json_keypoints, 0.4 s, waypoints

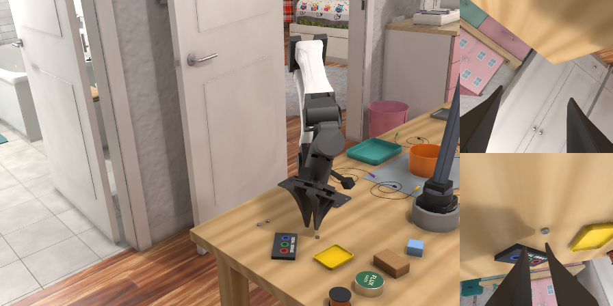R 224 -175 30, 56 10 -82, -12 99 5, 21. L 282 304 105, 83 -10 -54, -15 91 -39, 75. Camera 961 395 623, -61 -68 -40, -72 69 -7
{"right": {"points": [157.3, -187.5, 129.1, 226.4, -195.6, 29.2, 221.6, -154.7, 31.1]}, "left": {"points": [182.3, 316.2, 170.2, 275.4, 347.6, 86.5, 289.2, 261.2, 123.3]}}

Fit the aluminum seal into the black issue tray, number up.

{"right": {"points": [159.2, -171.5, 114.2, 228.5, -180.9, 14.5, 221.5, -140.2, 14.3]}, "left": {"points": [182.3, 316.2, 170.2, 275.4, 347.6, 86.5, 289.2, 261.1, 123.3]}}
